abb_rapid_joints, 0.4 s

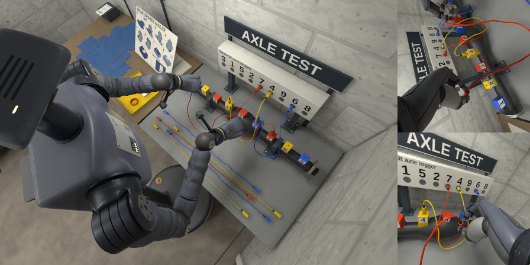R joints 3 7 -37 115 -20 -61 57, 493 -4 212, 33 34 -88, 94 -17 29, 2, tips 15 36 124, 16 60 125, 6 45 63, -11 43 56, -22 42 51. L joints 1 36 -25 138 -1 -84 -24, 435 251 260, 40 62 -67, -70 68 21, 2, tips 13 -34 124, 16 -57 125, 7 -45 63, -10 -43 56, -22 -42 51. Torso joints 914. Base. Camera 270 -334 1027, 7 42 -91, 88 -46 -14
T_ROB_R: MoveAbsJ [2.8,7.0,-37.0,114.8,-19.8,-60.9,56.8], vmax, fine, tool0;
T_ROB_R: g_MoveTo 1.6;
T_ROB_R: Set_thumb [14.7,35.9,123.7];
T_ROB_R: Set_index [15.9,60.1,124.8];
T_ROB_R: Set_middle [6.3,44.9,62.5];
T_ROB_R: Set_ring [-10.5,43.4,55.6];
T_ROB_R: Set_little [-22.1,41.7,50.7];
T_ROB_L: MoveAbsJ [1.0,35.9,-25.4,137.8,-0.8,-84.4,-24.3], vmax, fine, tool0;
T_ROB_L: g_MoveTo 2.1;
T_ROB_L: Set_thumb [13.1,-33.9,124.2];
T_ROB_L: Set_index [16.4,-57.0,125.2];
T_ROB_L: Set_middle [6.8,-44.9,62.6];
T_ROB_L: Set_ring [-10.4,-42.6,55.6];
T_ROB_L: Set_little [-21.9,-41.6,50.6];
Set_torso [913.9];
Set_base [0.0,0.0,0.0];

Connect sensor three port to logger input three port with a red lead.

T_ROB_R: MoveAbsJ [15.5,-0.4,-50.2,103.9,-23.0,-69.3,78.0], vmax, fine, tool0;
T_ROB_R: g_MoveTo 0.0;
T_ROB_R: Set_thumb [15.8,44.1,121.1];
T_ROB_R: Set_index [17.1,52.0,122.1];
T_ROB_R: Set_middle [6.2,44.5,63.2];
T_ROB_R: Set_ring [-10.8,43.7,55.3];
T_ROB_R: Set_little [-21.6,41.4,51.1];
T_ROB_L: MoveAbsJ [2.0,46.2,-17.2,132.0,20.5,-63.2,-31.8], vmax, fine, tool0;
T_ROB_L: g_MoveTo 0.0;
T_ROB_L: Set_thumb [16.1,-52.2,117.7];
T_ROB_L: Set_index [19.4,-39.6,117.7];
T_ROB_L: Set_middle [6.7,-44.9,62.5];
T_ROB_L: Set_ring [-10.5,-42.3,55.6];
T_ROB_L: Set_little [-21.1,-40.8,51.1];
Set_base [0.1,0.0,0.0];
